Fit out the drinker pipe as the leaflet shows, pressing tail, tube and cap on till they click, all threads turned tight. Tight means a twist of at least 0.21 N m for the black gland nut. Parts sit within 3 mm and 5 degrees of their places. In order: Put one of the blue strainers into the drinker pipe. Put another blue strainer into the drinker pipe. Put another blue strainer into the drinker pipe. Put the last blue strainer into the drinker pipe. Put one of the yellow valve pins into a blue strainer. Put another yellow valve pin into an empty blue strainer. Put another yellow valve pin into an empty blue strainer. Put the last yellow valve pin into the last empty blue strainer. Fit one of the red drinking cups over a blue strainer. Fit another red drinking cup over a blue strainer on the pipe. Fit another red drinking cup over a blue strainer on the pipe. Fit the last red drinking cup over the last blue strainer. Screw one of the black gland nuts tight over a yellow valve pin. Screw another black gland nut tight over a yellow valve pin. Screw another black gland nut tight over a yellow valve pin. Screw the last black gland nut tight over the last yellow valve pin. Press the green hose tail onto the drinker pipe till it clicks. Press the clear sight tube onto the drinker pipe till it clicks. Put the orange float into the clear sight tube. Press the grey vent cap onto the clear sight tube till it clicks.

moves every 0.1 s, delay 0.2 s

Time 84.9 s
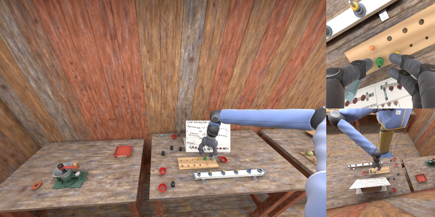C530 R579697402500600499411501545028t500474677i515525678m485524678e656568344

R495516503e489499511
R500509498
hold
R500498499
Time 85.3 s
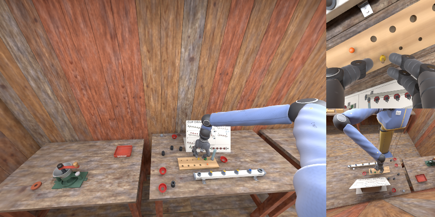C530 R574706404501600500410501544028t500474677i515525678m485524678e649564350

hold
R499500499t500505500i500496500m500496500
R499505499m500495500
R499512498t500505500i500496500m500495500
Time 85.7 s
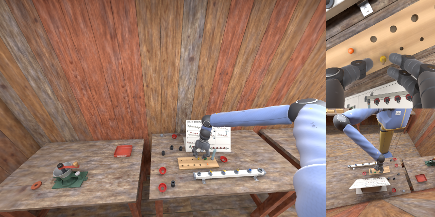C530 R574706405500600500410500544028t500474677i515525678m485524678e649565350

R499515498t500505500i500496500m500495500
R499514499t500505500i500496500m500495500
R499508500t500505500i500496500m500495500
Rt500505500i500496500m500495500
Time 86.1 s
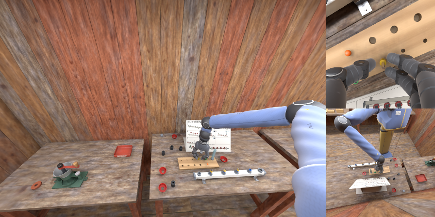C530 R574711405501600500410501544017t500480677i515521678m485519678e648567351

Rt500505500i500496500m500495500
Rt500505500i500496500m500495500
Rt500505500i500495500m500495500
Rt500500499i500499500m500495500
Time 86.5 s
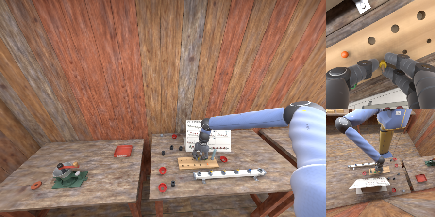C530 R574714405501600500410500544006t500486677i515516678m485513678e648568351

Rt500501499m500499499
hold
Rm500501499
hold
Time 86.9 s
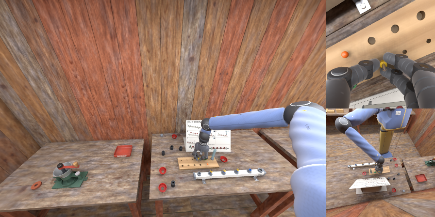C530 R574714405500600500410500544002t500487677i515514678m485510679e648568351

hold
R500492498
R500485498
R499478499
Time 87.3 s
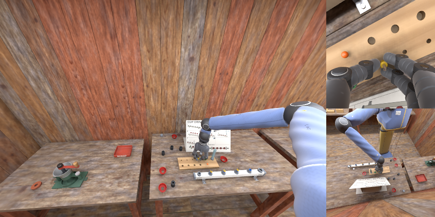C530 R574714405500600500410500544002t500488677i515514678m485511678e648568351

R500471499
R503459498500500501500e512482489
R508448495e518477482
R518444492499500502500e525480473
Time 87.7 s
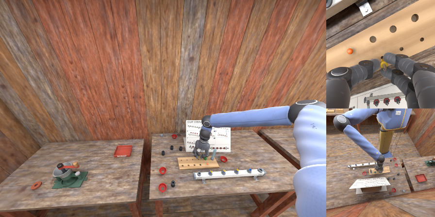C530 R574703404500600500410500544002t500488677i515515678m485511678e652563347

R528450488e530486466
R540462484499500501500
R549478481499500501500
R556494478
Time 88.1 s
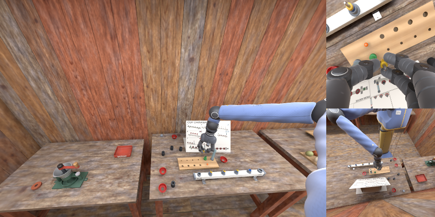C530 R582685402498600500410498544002t500488677i515515678m485511678e661558338

R560505477499500501500
R560512477499500501500
R560513477499500501500
R559513477500500501500
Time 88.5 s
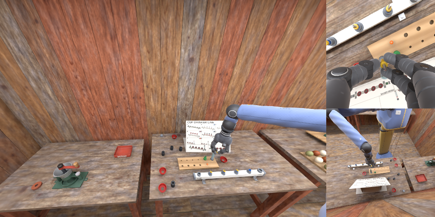C530 R605681394496600499410496544002t500488677i515515678m485511678e675560317

R559513477500500501500
R559513477500500501500
R558513477500500501500
R554512479500500501500e508508466
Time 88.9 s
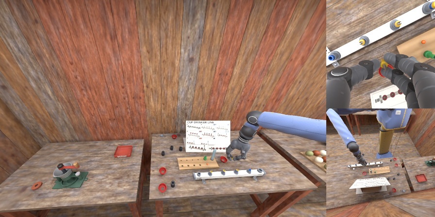C530 R631687386493600499410494543002t500488677i515515678m485511678e685565296

R547510482e506508473
R534506487500500500500e503508482
R522503490e503502490
R510500495e500500497
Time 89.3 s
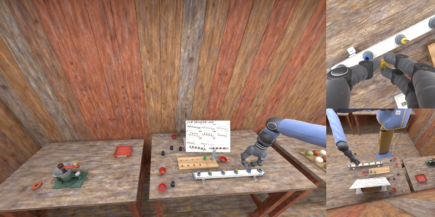C530 R657693377491600498410492543002t500488677i515515678m485511678e690569279

hold
hold
R499499498
hold
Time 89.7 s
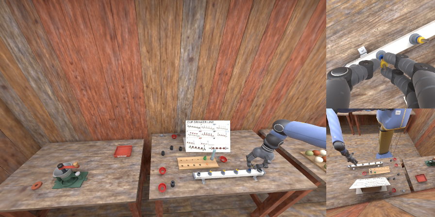C530 R661694376491600498410493543002t500488677i515515678m485511678e690570278

hold
R499499499
R498500499499500501500
R498502499
R499504499
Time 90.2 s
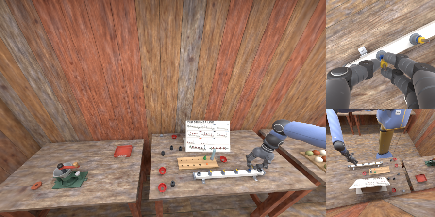C530 R661694376491600498410493543002t500488677i515515678m485511678e690570278

R500506498
R500507498
R499509499
R499511499
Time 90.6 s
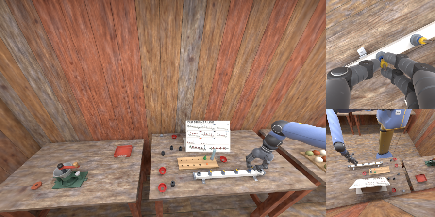C530 R661697375490599497410493543002t500488677i515515678m485511678e690569279

R499507499
hold
R499498498
hold
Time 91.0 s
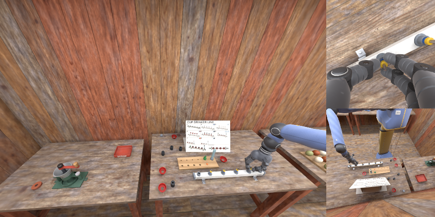C530 R661701376490599497410492543002t500488677i515515678m485511678e689569281

hold
hold
hold
Rt500499500
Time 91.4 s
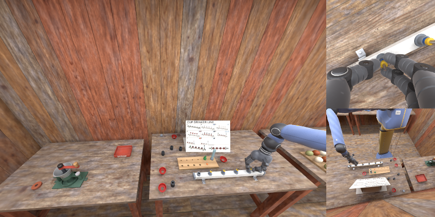C530 R661701375490599497410492543002t500488677i515515678m485511678e690569281

Rt500498500i500502500m500502500
Rt500497500i500503500m500503500
Rt500496500i500505500m500505500
Rt500494500i500505500m500506500
Ri500501500
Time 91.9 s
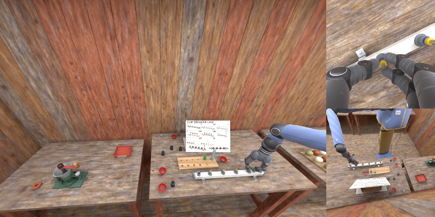C530 R661701375490599497410492543006t500486677i515516678m485513678e690569281

hold
Rm500501500
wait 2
R499493499t500492500i500508500m500508500
R499486499t500483500i500517500m500517500
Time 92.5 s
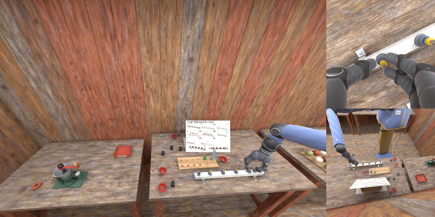C530 R661701375490599497410492543015t500481677i515518678m485518678e690569281

R499480499t500476500i500524500m500524500
R498477499t500477500i500523500m500523500
R496476502500498499500
R491478507501494499500m500508500
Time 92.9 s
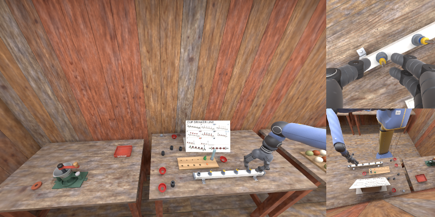C530 R661695376490599497410492543053t500461677i515537678m485536678e690569278

R483489516501491499500
R475501524501489498500
R468514532501487497500
R465522536502485497500
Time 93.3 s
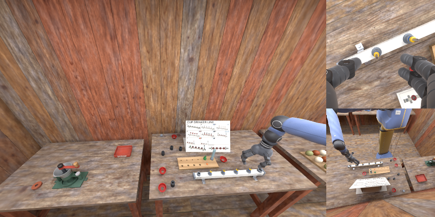C530 R656689381492600498406493534074t500451677i515547678m485547678e688567286

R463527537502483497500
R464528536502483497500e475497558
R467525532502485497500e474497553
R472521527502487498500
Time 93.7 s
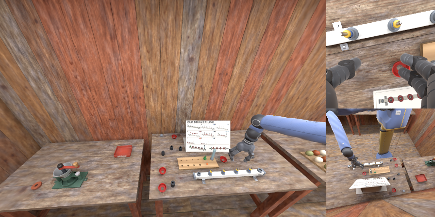C530 R641700396497600498401497512074t500451677i515548678m485548678e679565310

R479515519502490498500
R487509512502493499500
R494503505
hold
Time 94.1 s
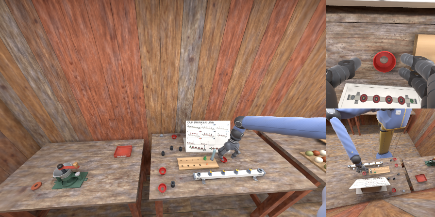C530 R631709406500600499400500495075t500451677i515548678m485548678e672566322

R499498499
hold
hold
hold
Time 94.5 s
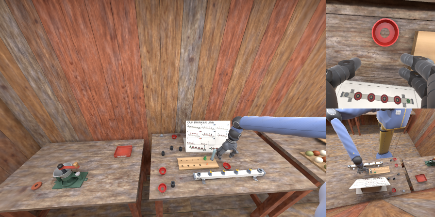C530 R629710408500600500400500493075t500451677i515548678m485548678e671566324

R499498490
R500498481
R500498472
R499498468e512506479
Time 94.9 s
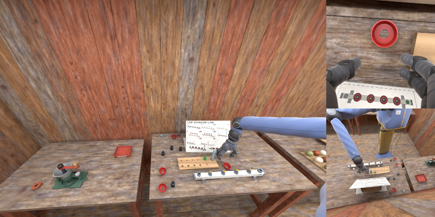C530 R630710404500600500400500493075t500451677i515548678m485548678e673567321

R499498472e510508481
R499498481
R499499490
hold
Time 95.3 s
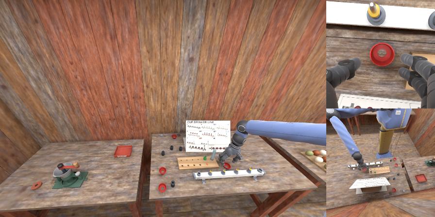C530 R630710394500600501400500493075t500451677i515548678m485548678e677568314

hold
hold
hold
hold
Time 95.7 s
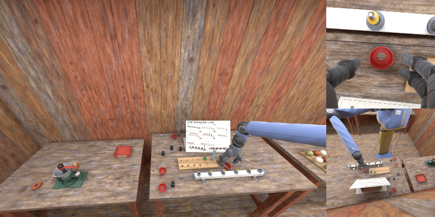C530 R630710393500600500400500493075t500451677i515548678m485548678e678568312

hold
R499498498
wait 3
R499504499t500505500i500495500m500495500
R499510499
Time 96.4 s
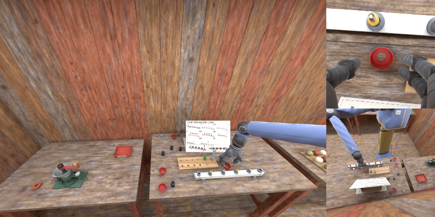C530 R630710393500600500400500493075t500451677i515548678m485548678e678568312

R499513499t500505500i500495500m500495500
R500513499t500505500i500495500m500495500
R500513498t500505500i500495500m500495500
R499510498t500505500i500495500m500495500
